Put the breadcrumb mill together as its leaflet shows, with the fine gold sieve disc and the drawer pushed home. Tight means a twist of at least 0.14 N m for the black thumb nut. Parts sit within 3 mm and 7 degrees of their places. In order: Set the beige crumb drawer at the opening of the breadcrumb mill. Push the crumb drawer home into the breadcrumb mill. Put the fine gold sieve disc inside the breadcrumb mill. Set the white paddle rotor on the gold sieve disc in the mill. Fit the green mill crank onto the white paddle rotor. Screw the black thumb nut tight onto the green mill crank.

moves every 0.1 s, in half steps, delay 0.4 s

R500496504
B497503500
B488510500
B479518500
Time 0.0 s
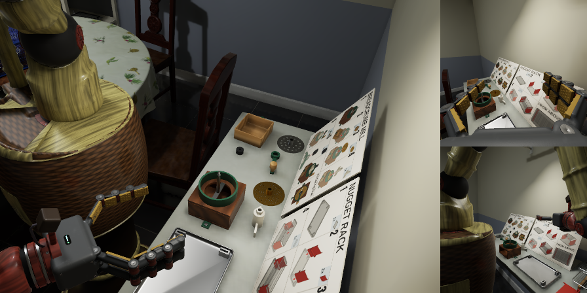C541 R482617339585507553553494416132e418518349

B474523500
B475523500
B481517500
hold
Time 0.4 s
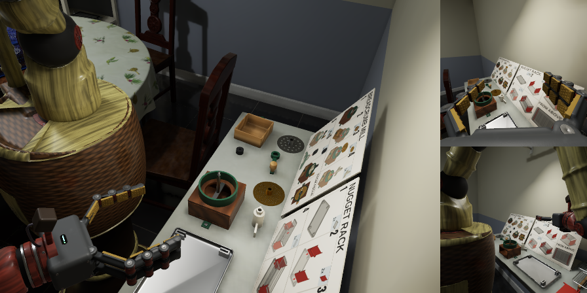C541 R479617339585507553553494416132e415518349

R520502504
hold
hold
hold
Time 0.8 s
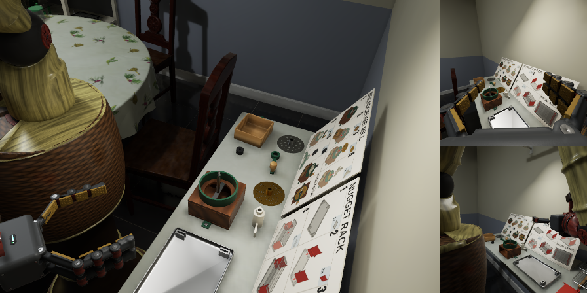C541 R463616338585506553553494415132e402518349

hold
hold
hold
hold
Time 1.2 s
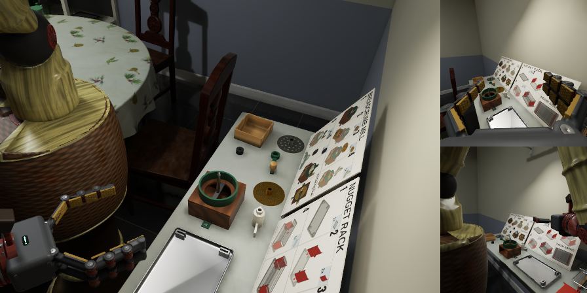C541 R467617338585507553553495416132e402518349

hold
hold
hold
R502498508501498502500
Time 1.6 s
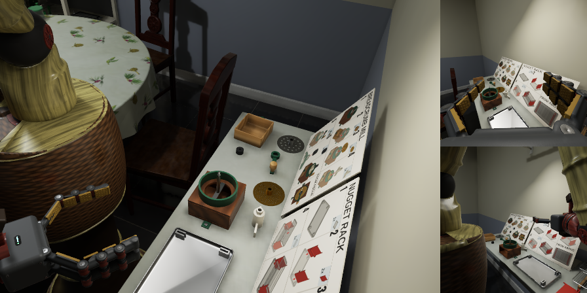C541 R465616338585507553553494416132e402518349

R510498511502496504500
R516500515503492505500
R520500519501490506500
R524502524502488508500
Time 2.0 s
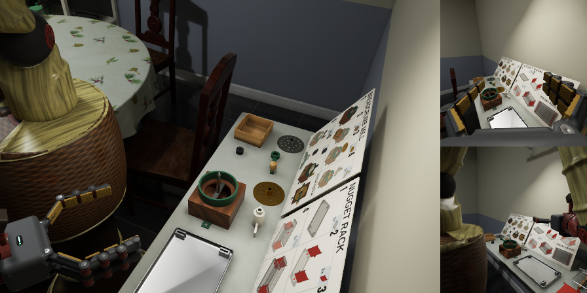C541 R466617338585507553553494416132e402518349

R526502528503486512500
R530504530504484514500
R534504535502484514500
R537504540503482516500
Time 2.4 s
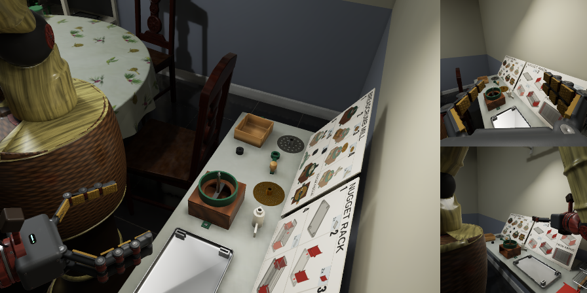C541 R469617341581509558559498419132e405518349

R540504543501480517500
R542506547500478520500
R543508550499478522500
R545508554500476524500
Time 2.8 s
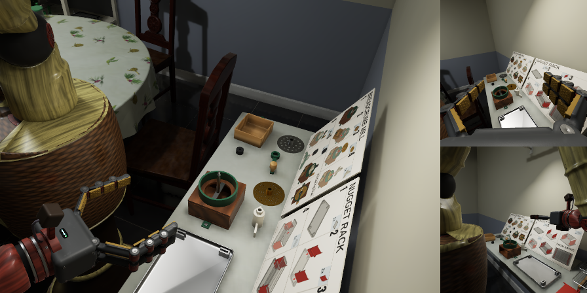C541 R476619347572516568568507427132e413517351

R546506556498476525500
R548508559495476527500
R547508562492476526500
R547508567490476527500
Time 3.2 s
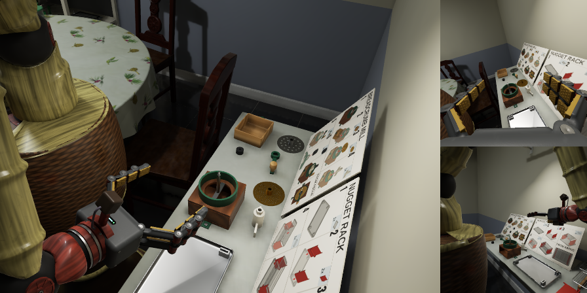C541 R486621357556525579577520439132e424516355

R547506567489476527500
R547506568487476528500
R548506570482478528500
R547506573481478525500
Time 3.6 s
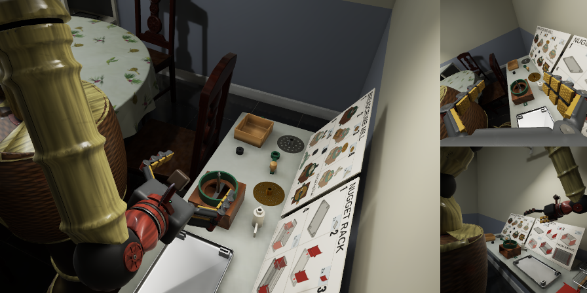C541 R496623370534537587582534454132e437514362

R546502575478480524500
R545502578475480523500
R547500577474482521500
R545498578474484519500
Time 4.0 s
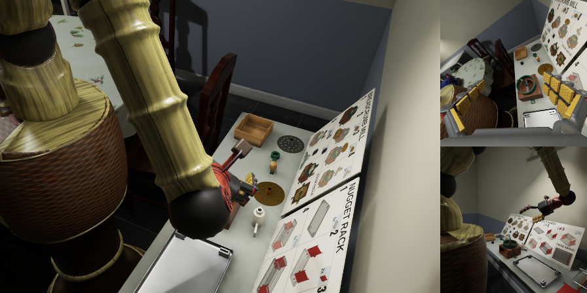C541 R507625384509551586580548464132e450512373

R546496580472484515500
R545494583470486512500
R542492586470488507500
R542488589471488505500
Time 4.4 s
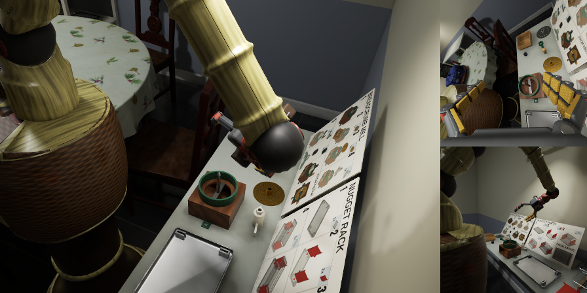C541 R518627401486565575576556466132e461510388

R541486591470490503500
R538486595471490500500
R538482595472492497500
R534480597473494495500
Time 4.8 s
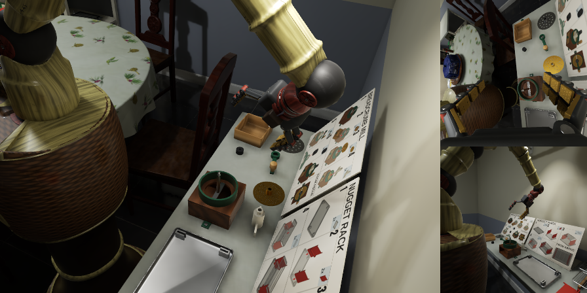C541 R529626419472578556575554462132e468507405

R531478598476494491500
R526476598478494490500
R523474597479496488500
R520472599481496487500
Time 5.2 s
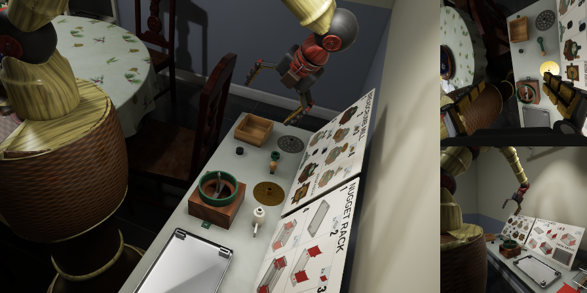C541 R538623440468588536577546456132e471506423

R515472599485498487500
R514472595487498486500
R509472591489498485500
R504472589491498485500
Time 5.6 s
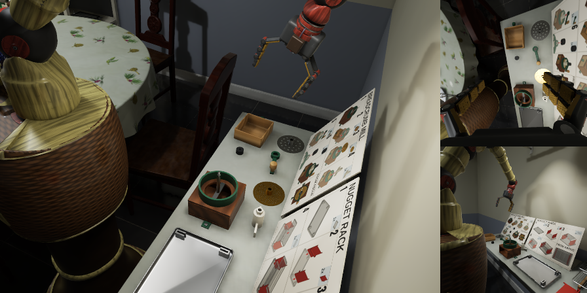C541 R545619462474595518582532452132e470503439

R501472583491498486500
R499472578494498487500
R498476572497500488500
R495476564497500488500
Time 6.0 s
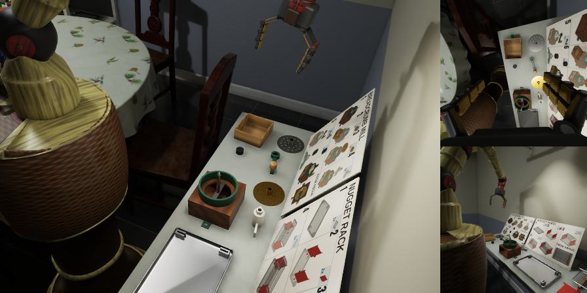C541 R548614482483598508585519450132e467502451

R494478558498500490500
R493480552498498492500
R494484543498498492500
R494486534499500494500
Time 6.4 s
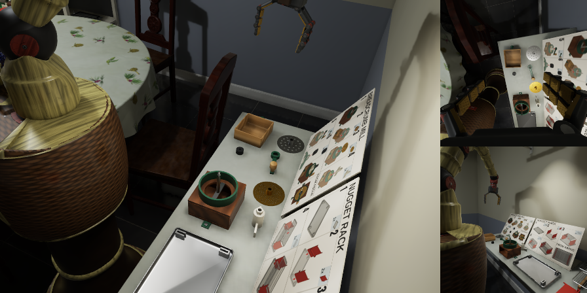C541 R549609499492600502586508450132e463501460

R493488523500500496500
R493492514
R494494507
R496496502500500500500
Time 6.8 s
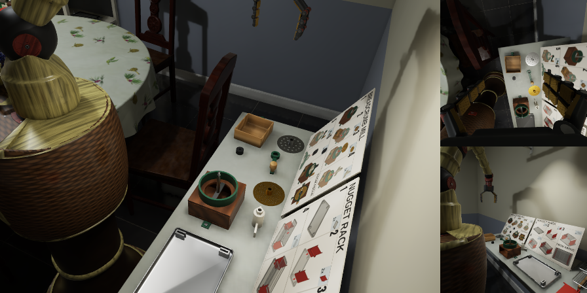C541 R548605510498600500587502451132e460500465

hold
hold
hold
hold
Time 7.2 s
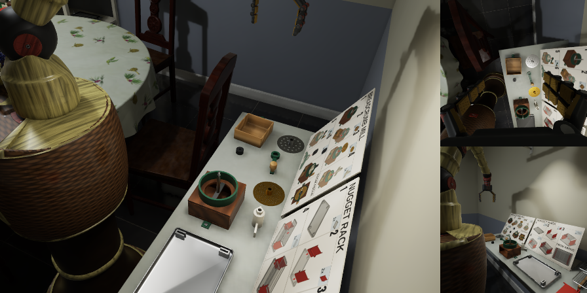C541 R548604513500600500587500451132e459500467

hold
R495494498
R492494497
R495494498
Re500532504
hold
Re500530504
R496496500
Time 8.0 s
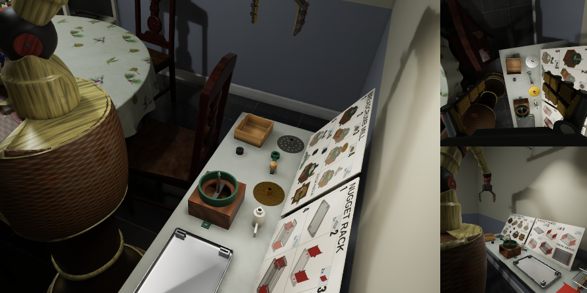C541 R548604512500600500587500451132e458499467

hold
R496498500
R496504500e508518507
R497514499e508528507
R496524497e508536507
R497530499e508544507
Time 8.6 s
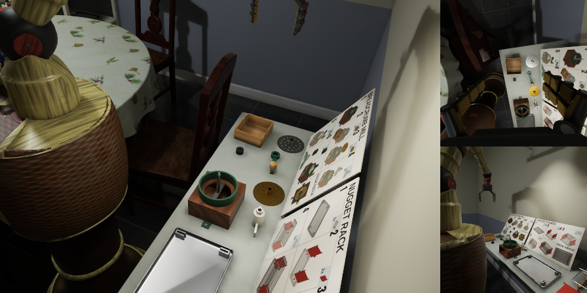C541 R547604513500600500587500451132e458499467

R496538500e508550507
R496546500e511554508
R497546499e511552508
R497540499e510550507
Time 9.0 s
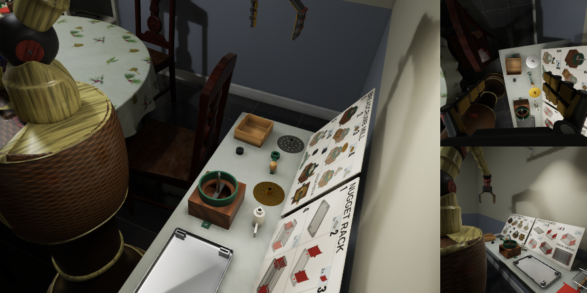C541 R547609512500600500587500451132e459503467

R497536499e507548506
R496536500e508548507
R496534500e508548507
R497536499e508548507
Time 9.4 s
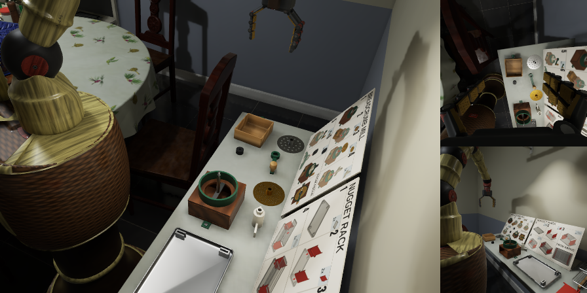C541 R547619512499600500587500451132e459512467

R497536499e508548507
R497534499e508548507
R497532499e507548506
R497536499e508550507
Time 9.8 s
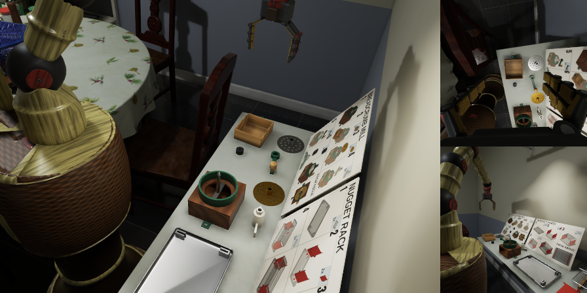C541 R547628513500600500587500451132e459520467

R496538500e508550507
R496536500e508550507
R497536499e507550506
R497536499e507550506
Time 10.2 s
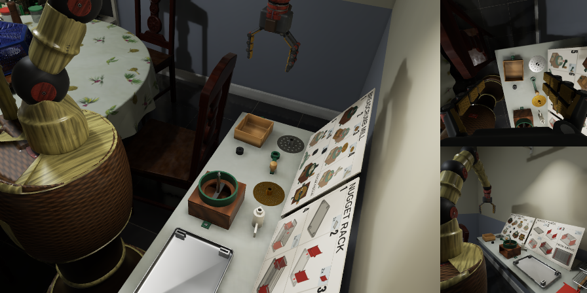C541 R547636512500600500587500451132e459529467

R497538499e508550507
R497538499e508550507
R497538499e508550507
R497538499e508550507
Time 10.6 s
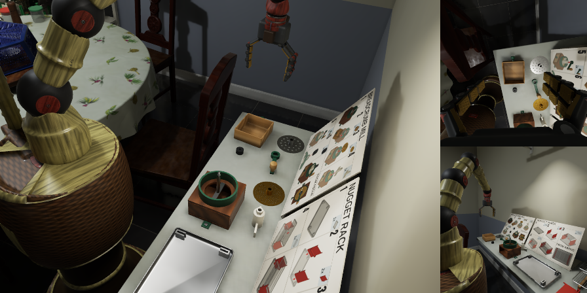C541 R547645512500600500587500451132e459538467

R497536499e507548506
R496536500e507548506
R496534500e507548506
R497536499e507548506
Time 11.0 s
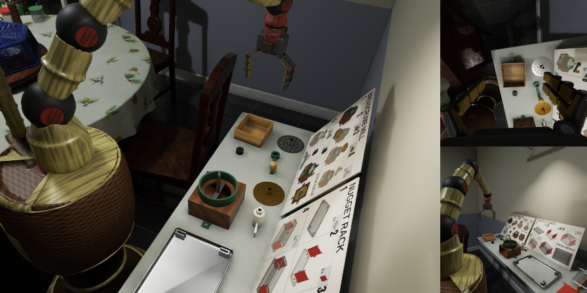C541 R547654512500600500587500451132e459547467

R498536501e508548507
R498534501e508548507
R497530499e505546506
R497520499e504542505
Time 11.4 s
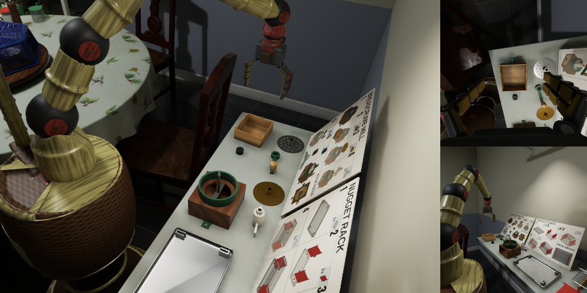C541 R547663512500600500587500451132e459556467

R497510499e504530505
R497502499
hold
hold
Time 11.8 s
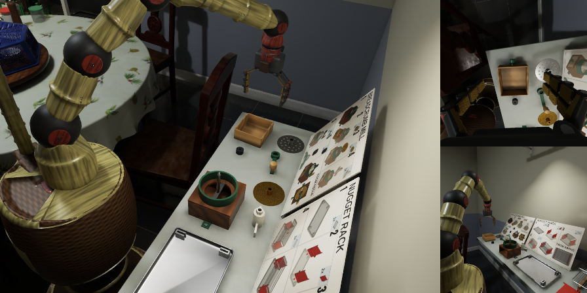C541 R547670512500600500587500451132e459564467

hold
hold
R496514500
R493534499
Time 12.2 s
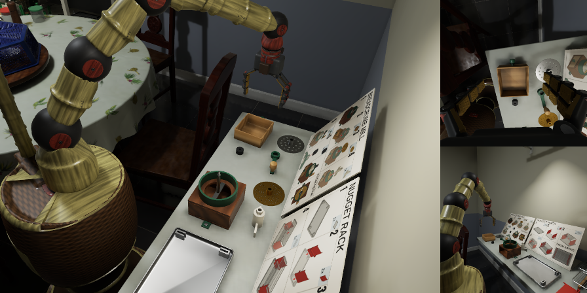C541 R547671512500600500587500451132e459567467

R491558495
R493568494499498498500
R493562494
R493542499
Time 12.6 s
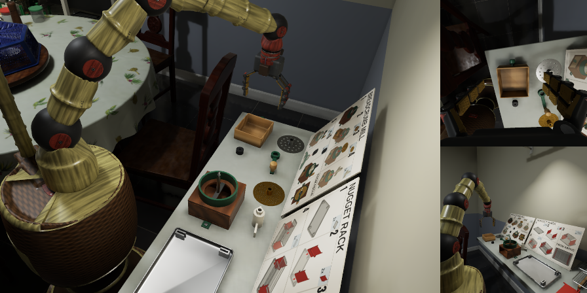C541 R547674512500600500587500451132e459567467

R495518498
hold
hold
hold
